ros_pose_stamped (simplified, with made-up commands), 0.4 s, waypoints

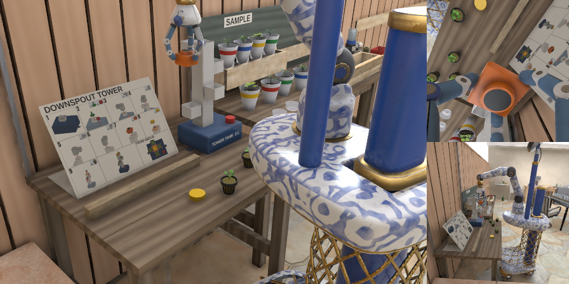R 466 197 400, 0 2 -100, 94 34 0, 60, tips 0 -36 146, 35 19 146, -34 18 146. Base. Camera -640 733 710, 78 -44 -45, -49 -87 0
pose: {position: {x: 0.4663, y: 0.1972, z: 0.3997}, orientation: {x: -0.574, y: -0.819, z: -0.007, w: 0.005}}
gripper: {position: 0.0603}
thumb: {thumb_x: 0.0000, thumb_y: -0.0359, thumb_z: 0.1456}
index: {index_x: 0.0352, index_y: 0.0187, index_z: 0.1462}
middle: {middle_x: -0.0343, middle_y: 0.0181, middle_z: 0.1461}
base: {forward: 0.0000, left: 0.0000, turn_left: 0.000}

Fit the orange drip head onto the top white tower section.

pose: {position: {x: 0.5863, y: 0.0884, z: 0.4488}, orientation: {x: -0.586, y: -0.811, z: -0.006, w: 0.000}}
gripper: {position: 0.0461}
thumb: {thumb_x: 0.0000, thumb_y: -0.0184, thumb_z: 0.1405}
index: {index_x: 0.0042, index_y: 0.0077, index_z: 0.1352}
middle: {middle_x: -0.0023, middle_y: 0.0071, middle_z: 0.1341}
